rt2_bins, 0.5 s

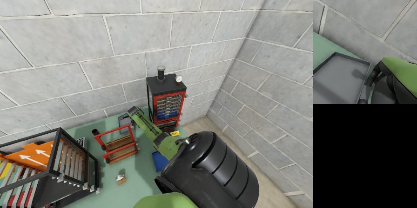R 619 -327 760, 2 4 -100, 87 -49 0, 14, tips 17 25 107, 18 66 108, 7 44 66, -10 38 59. Base. Head -48 44. Camera 105 -61 1466, 48 -53 -70, -74 -67 0

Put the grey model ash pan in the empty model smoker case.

0 139 147 174 133 126 128 254 128 128 128 128 128 128 128 128 128 128 128 128 128 128 128 128 128
